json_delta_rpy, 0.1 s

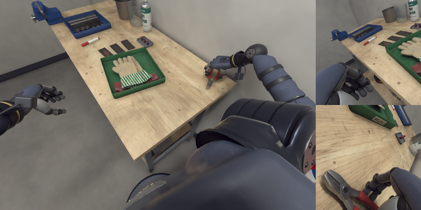R 355 -605 24, 12 -23 -97, 92 40 2, 41, tips 15 17 124, 24 74 126, 6 73 125, -10 41 57, -22 41 53. L 510 60 158, 14 -36 -92, -94 25 -24, 36, tips 15 -21 124, 21 -73 126, 4 -73 125, -13 -73 122, -28 -75 109. Camera 108 -44 526, 45 -34 -82, -61 -80 0

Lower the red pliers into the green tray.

{"right": {"position": {"x": 5.8, "y": 5.7, "z": 4.1}, "rotation": {"roll": 0.2, "pitch": 0.1, "yaw": 0.9}, "grip": 0.28}}
